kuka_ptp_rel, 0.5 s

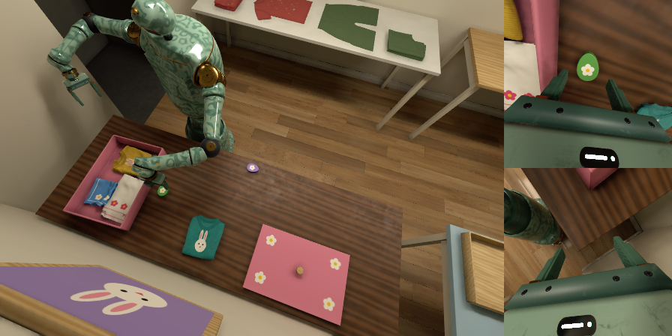R joints 78 79 -72 108 131 -85 -39, 448 -343 178, 12 43 -89, 99 -6 10, 90. L joints 67 38 -59 82 102 -117 -83, 559 269 80, 4 1 -100, -38 93 0, 72. Torso joints 311. Base. Camera 607 836 1124, -36 -22 -90, -61 79 5

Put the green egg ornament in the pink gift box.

L: PTP_REL {A1 -3.30, A2 -1.74, A3 0.49, A4 -4.01, A5 -6.43, A6 5.99, A7 -2.96}
